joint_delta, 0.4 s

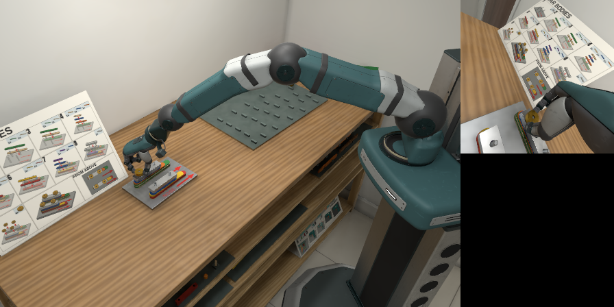R joints 25 68 62 13 0, 735 -298 66, 0 0 -100, 91 -42 0, 11, tips 15 27 124, 15 63 125, 7 44 64. Torso joints 720. Base. Camera 715 676 924, -21 -74 -64, -97 24 3

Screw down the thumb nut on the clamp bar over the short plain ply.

R500500500500500507t496496500i504505500m500501503 B500500500
